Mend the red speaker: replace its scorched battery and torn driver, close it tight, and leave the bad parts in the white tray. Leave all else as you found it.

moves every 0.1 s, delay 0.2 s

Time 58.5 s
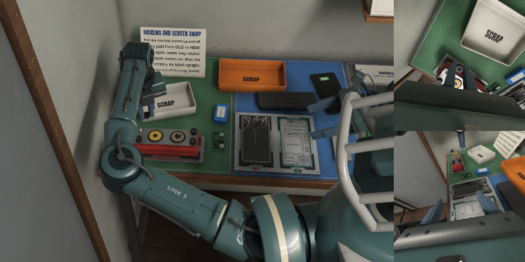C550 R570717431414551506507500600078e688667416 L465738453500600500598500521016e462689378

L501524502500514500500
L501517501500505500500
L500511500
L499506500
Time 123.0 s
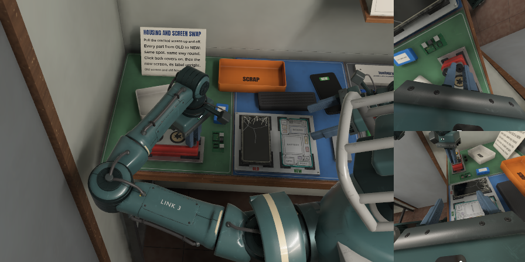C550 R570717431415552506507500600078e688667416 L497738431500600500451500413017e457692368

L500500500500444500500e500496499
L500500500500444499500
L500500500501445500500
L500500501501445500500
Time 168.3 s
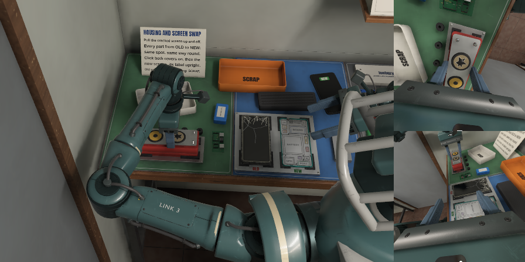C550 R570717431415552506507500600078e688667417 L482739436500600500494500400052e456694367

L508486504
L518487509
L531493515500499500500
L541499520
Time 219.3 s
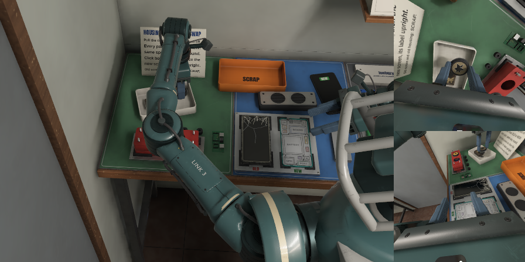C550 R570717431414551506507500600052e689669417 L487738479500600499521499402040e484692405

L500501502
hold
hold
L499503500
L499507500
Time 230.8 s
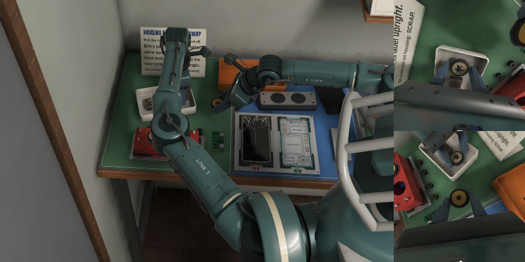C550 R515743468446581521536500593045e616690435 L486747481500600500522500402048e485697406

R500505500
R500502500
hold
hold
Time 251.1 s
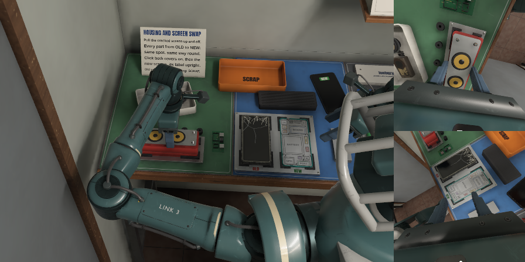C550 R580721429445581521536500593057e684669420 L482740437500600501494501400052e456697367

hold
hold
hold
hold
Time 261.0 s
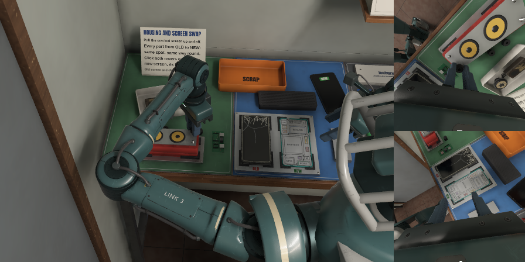C550 R580721429445581521536500593057e684669420 L497737440500600500446501584016e460693375

hold
hold
L499501500500523501500
L499501500500546501500
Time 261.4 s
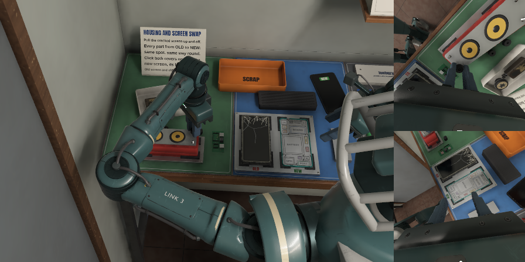C550 R580721429445581521536500593057e684669420 L497738440500600499446501584016e460693375

L499501500500555501500
L499501500500556501500e500500500
L499501500500557501500
L499501500500556501500
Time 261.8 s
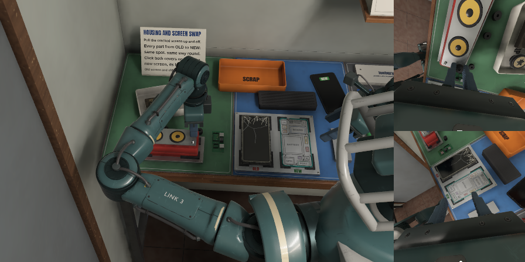C550 R580721429445581521536500593057e684669420 L497738440500600500518500598016e460694376

L499501500500556501500e499500498
L499501500500555501500
L499501499500555501500
L499501499500556501500
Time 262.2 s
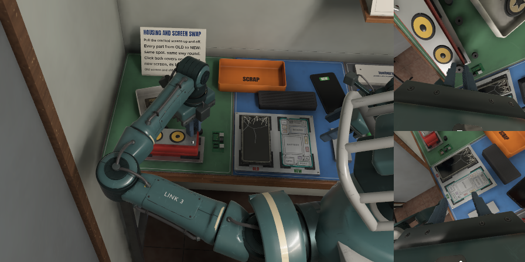C550 R580721429445581521536500593057e684669420 L497738440500600500585500552016e460694376

L499501500500556501500e500501500
L499501500500556501500
L498501500500556501500
L498501500500556501500e500500500
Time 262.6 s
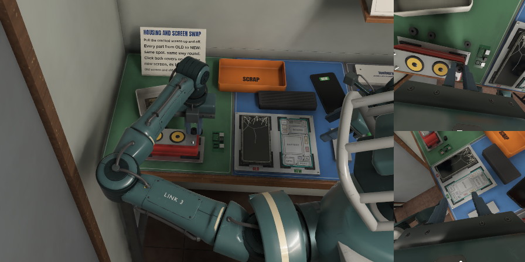C550 R580721429445581521536500593057e684669420 L497738440500600500596500472016e460695376

L498501500501555501500
L498501500501555501500
L498502500500556501500e500500500
L498502501500556501500
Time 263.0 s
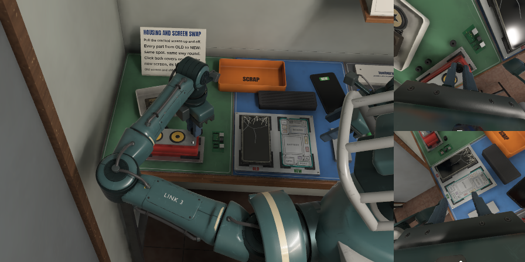C550 R580721429445581521536500593057e684669420 L497738440501600500544500410016e460695375

L498501500501556501500
L498501500501556501500
L498502501501555501500e500498499
L498502501501555501500
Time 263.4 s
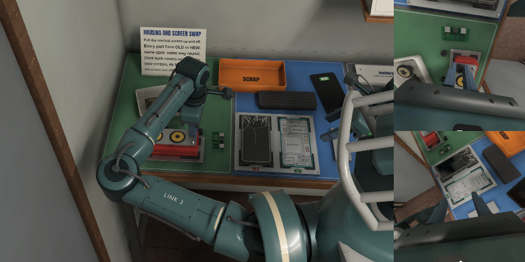C550 R580721429445581521536500593057e684668420 L497738440501600499462500408016e460696376

L498501501501555501500
L498501501501556501500
L498501501501556500500
L498501501500552501500
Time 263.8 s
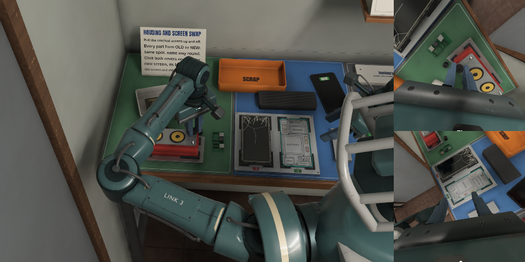C550 R580721429445581521536500593057e684669420 L497738440500600499406500465016e460696376

L498501501501532501500
L499501501501512500500e499498498
hold
hold
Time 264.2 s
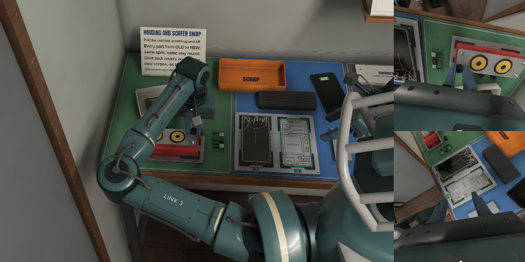C550 R580721429445581521536500593057e684669420 L497738440500600500401501515016e460696376

L499501501500476500510
L499501501500453500505
L499501500501444500500e500498499
L500500500501444500500
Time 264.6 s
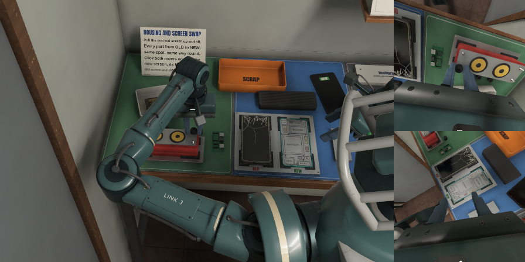C550 R580721429446581521536500593057e684668420 L497738440500600499402500482021e460696376

L500499500500444500500
L500500500500444499500
L500500500500444499500e500496499
L500500500500444500500
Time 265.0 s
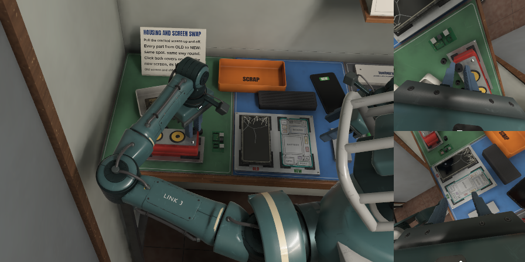C550 R580721429445581521536500593057e684669420 L497738440500600500448500415021e460696376

L500499501500445500500
L501500500500445500500
L500500500500444500500
L500501500500444500500e500498500
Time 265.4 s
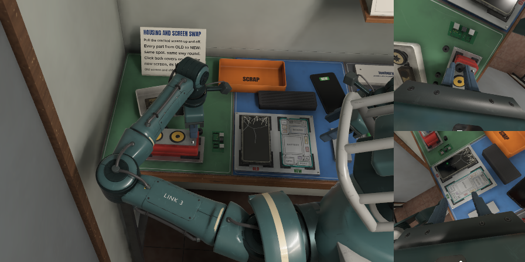C550 R580721429445581521536500593057e684669420 L497738440500600500528500404021e460695375

L500501500500444499500
L500500500501444499500
L500500500500445500500e500499500
L500500500500445500500
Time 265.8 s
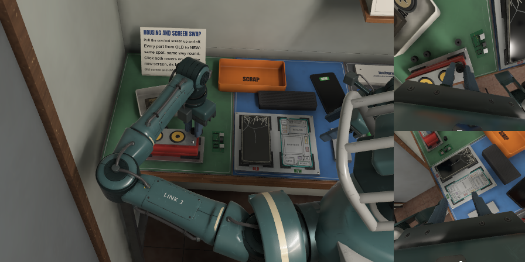C550 R580721429445581521536500593057e684669420 L497738440500600500590500457021e460695375

L500500500500444500500
L500500500500444499500e500496499
L500500500500444499500
L500499500500444500500
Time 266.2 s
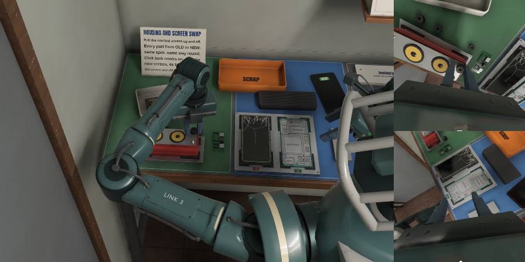C550 R580721429446581521536500593057e684669420 L497738440500600500593500537021e460694375

L500500500500445500500
L500500500501444500500
L500500500501444500500e499498498
L500500500500444499500
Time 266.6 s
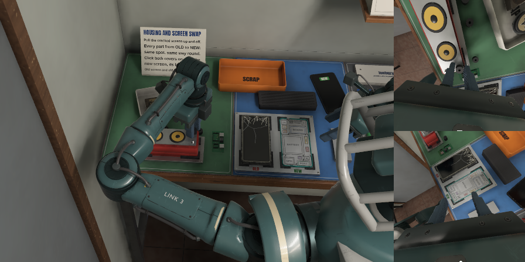C550 R580721429445581521536500593057e684669420 L497738440499600500534500594021e460694376

L500500500500444499500
L500501500500448500500
L500500500500467500500e500497499
L500500500500492500490
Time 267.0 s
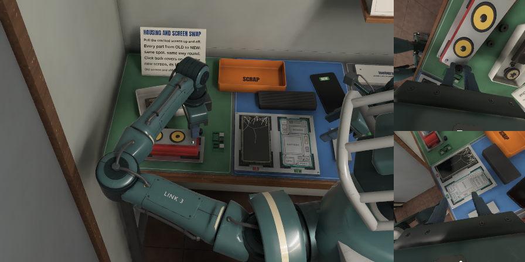C550 R580721429446581521536500593057e684668420 L497738440500600500455500589021e460694376

L500499500500521500500
L500500500500544500500
L500500500500555500500
L500500500500556500500e499499498
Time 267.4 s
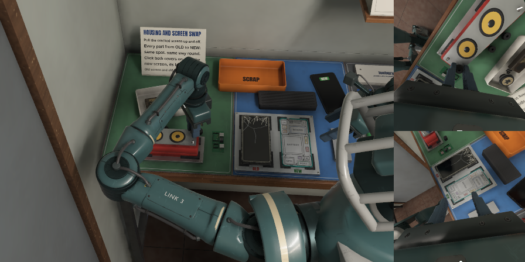C550 R580721429445581521536500593057e684669420 L497738440500600500477500597017e460693375

L500500500500555500500
L500500500500556501490
L500500500500556501500
L499500500500556501500
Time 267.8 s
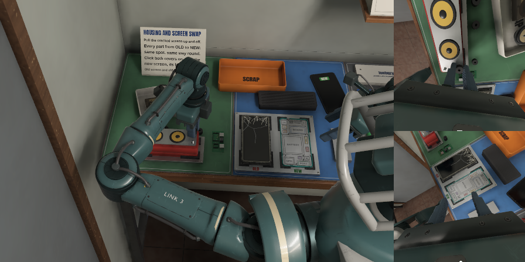C550 R580721429445581521536500593057e684669420 L497738440500600500556500583017e460694375

L499500500500555501500e500500500
L499500500500556501500
L499500500500556501500
L499500500500556501500e500500500
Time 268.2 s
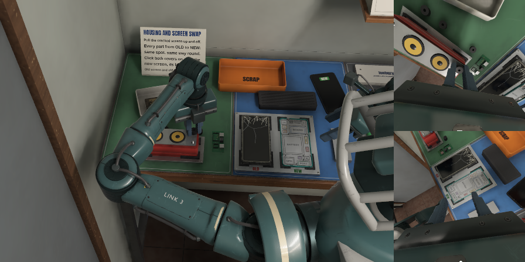C550 R580721429445581521536500593057e684669420 L497738440501600500599499514016e460695375

L498500500500555501500
L498500500500556501500
L498500499500556501500
L498500500501555501500e500497499
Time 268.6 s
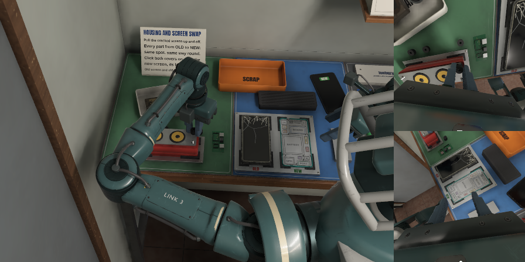C550 R580721429445581521536500593057e684669420 L497738440501600500576499435016e460695376

L498500500501556501500
L498500500501555501500
L498500500501556501500
L497500500501555501500
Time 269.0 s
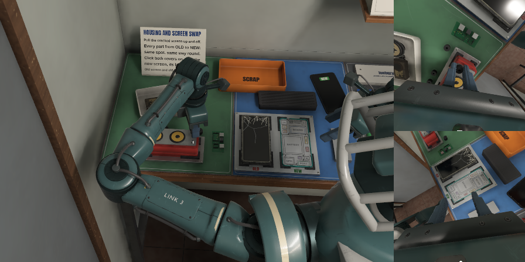C550 R580721429445581521536500593057e684669420 L497738440501600500503500400016e460695376

L497500501501555501500e500500500
L498500501501555501500
L498500501501556501500
L498500501501556501500
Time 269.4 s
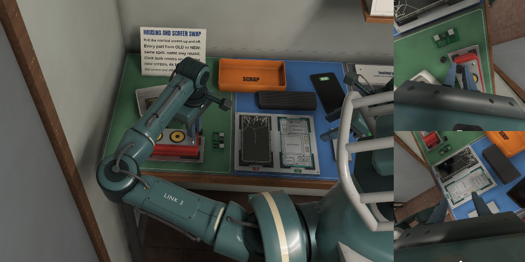C550 R580721429445581521536500593057e684669420 L497738440501600499428500430016e460696376

L498500501501556501500e500497499
L498500501501552500500
L498500501501532500500
L499500501501511500500
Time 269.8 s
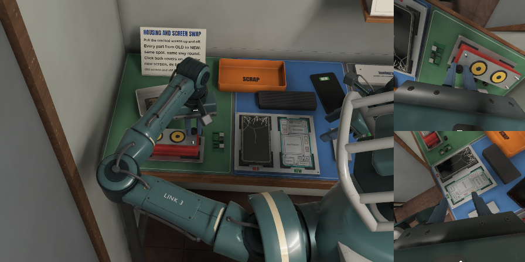C550 R580721429445581521536500593057e684669420 L497738439500600499400500505016e460696376

hold
hold
L499500501501476500510
L499500501501453500505
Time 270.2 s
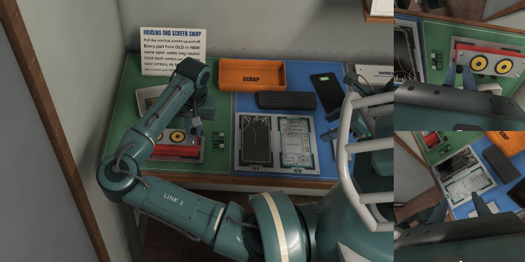C550 R580721429445581521536500593057e684669420 L497739439500600499401500515016e460696376

L499500501501444500500
L500500500500444499500e500498500
L500500500500444499500
L500500500500444500500
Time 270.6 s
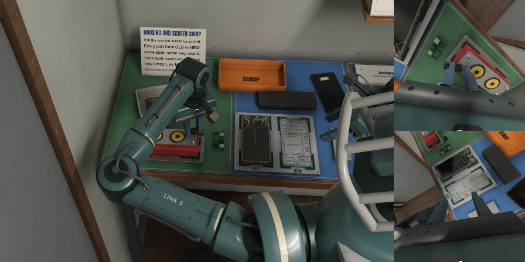C550 R580721429445581521536500593057e684669420 L497738440500600500418500443021e460696376

L500500500500444500500e500497499
L500500500500444500500
L500500500501444500500
L500500501501444500500
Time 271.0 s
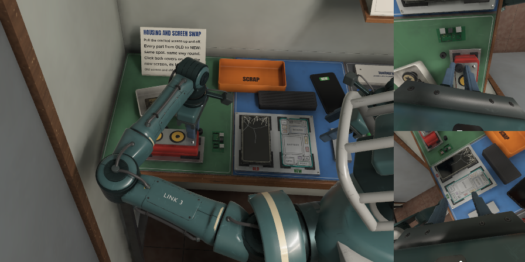C550 R580721429445581521536500593057e684669420 L497738440500600500487500401021e460695375

L500500501500445499500
L500500500500445499500e500498500
L500500500500444500500
L500500500500444500500
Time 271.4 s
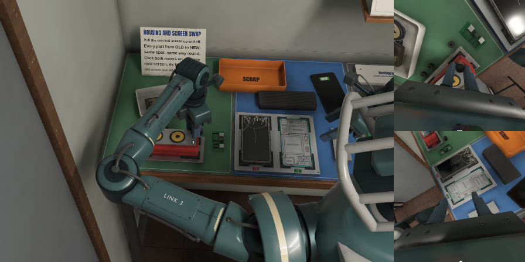C550 R580721429445581521536500593057e684669420 L497739440500600500565500424021e460695375

L500500500500444499500e500497499
L500500500500444499500
L500499500500444500500
L500500500500444500500
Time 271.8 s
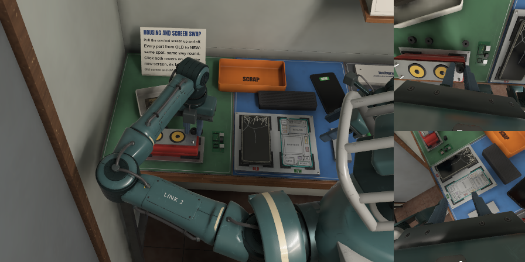C550 R580721429445581521536500593057e684669420 L497738440500600500600500497021e460694375

L500500500500445500500
L500500499500444499500e499498498
L500500500501444499500
L500500500501444500500
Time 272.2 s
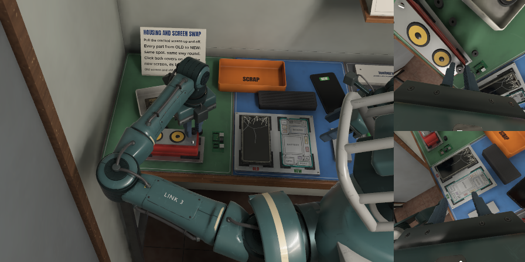C550 R580721429445581521536500593057e684669420 L497738440500600500569500572021e460694376

L500501500500444500500e500496499
L500500500500444500500
L500499500500445499500
L500500500500449499500
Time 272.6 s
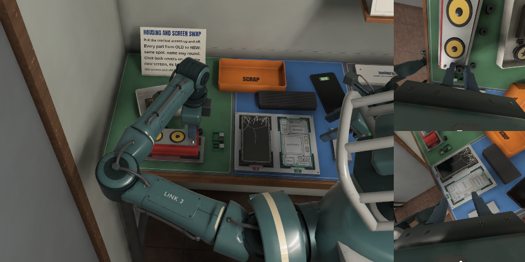C550 R580721429445581521536500593057e684669420 L497739440499600500493500600021e460693375

L500500500500467500500
L500500500500492500490
L500500500500521500500
L500500500500544500500
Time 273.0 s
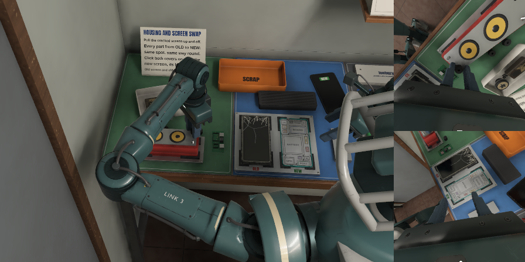C550 R580721429445581521536500593057e684669420 L497738440500600499448500585021e460693375

L499500500500554501500e500500500
L500500500500556501500
L500500500500556500500
L500500500500557500490e500500500
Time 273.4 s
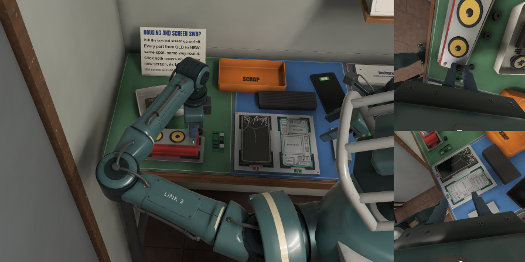C550 R580721429445581521536500593057e684669420 L497738440500600500518500598017e460694375

L499500500500557500500
L499500500500556501500
L499500500500555501500
L499500500500555501500e500500500
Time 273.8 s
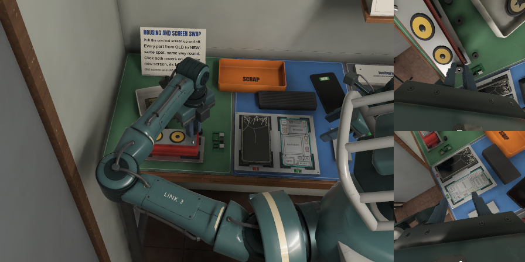C550 R580721429445581521536500593057e684669420 L497738440500600500585500552016e460694375

L499500500500556501500
L499500500500556501500
L498500500500556501500e500498499
L498500500500556501500
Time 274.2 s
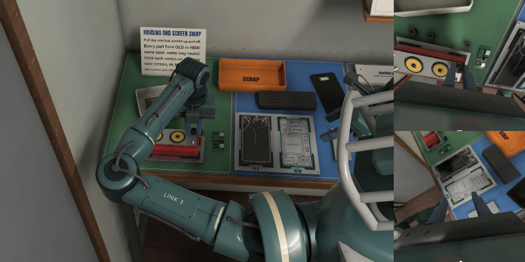C550 R580721429445581521536500593057e684668420 L497738440501600500596499472016e460695376

L498500500500555501500
L498500500501555501500
L498500500501556501500
L498500500501556501500e499499498
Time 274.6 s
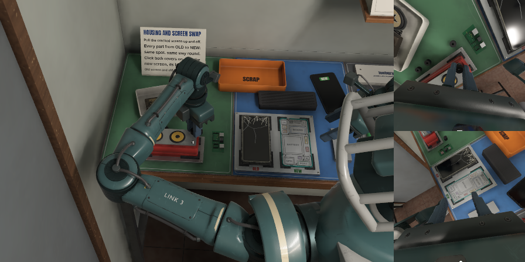C550 R580721429445581521536500593057e684669420 L497738440501600500544499410016e460695376

L498500500501556501500
L498500500501555501500
L498501501501555501500
L498500501501555501500
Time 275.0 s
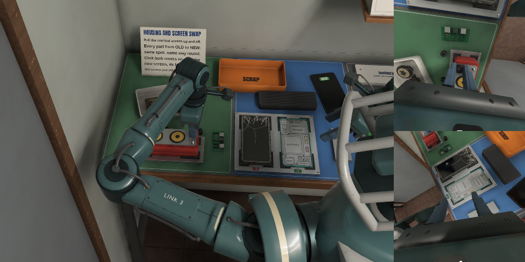C550 R580721429445581521536500593057e684669420 L497738440501600500462500407016e460696376

L498500501501556501500e500500500
L498500501501556501500
L498500501501556501500
L498500501501552500500e500498499
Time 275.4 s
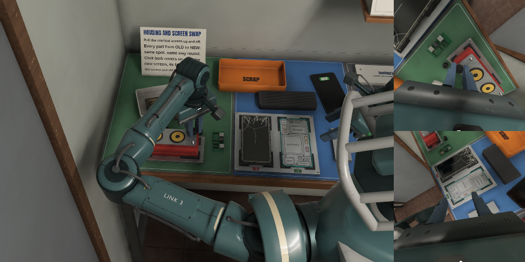C550 R580721429445581521536500593057e684668420 L497739439500600499406500466016e460696376

L498500501501532500500
L499500501501512500500
hold
hold
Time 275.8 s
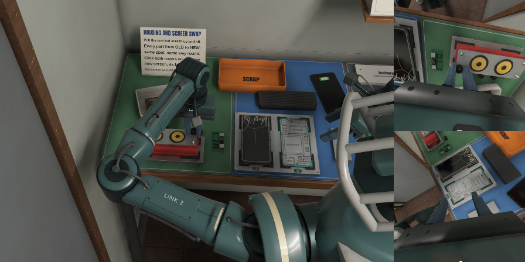C550 R580721429445581521536500593057e684669420 L497739440500600499401500516016e460696376

L499500501501476500510
L499500501501452500505
L499500501501444500500
L500500500500444500500e500499500
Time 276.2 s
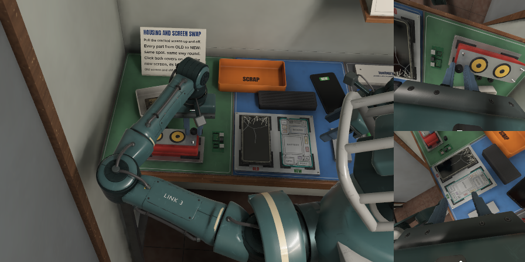C550 R580721429445581521536500593057e684669420 L497739440500600500402500482024e460696376

L500500500500444499500
L500500500500444499500
L500501500500444500500e500498500
L500500500500444500500
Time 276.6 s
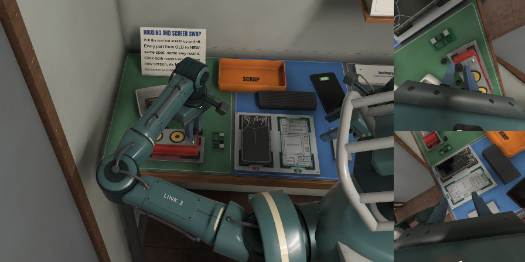C550 R580721429445581521536500593057e684669420 L497739440501600500448500415021e460696376

L501500500501444500500
L500501500500444499500e500497499
L500500500500444499500
L500499500500444500500
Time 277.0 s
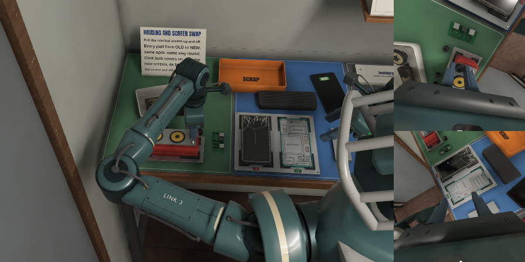C550 R580721429446581521536500593057e684669420 L497739440500600500528500404021e460695375

L500500500500444500500
L500500500500444500500
L500500500500445499500e500496499
L500500500500444499500
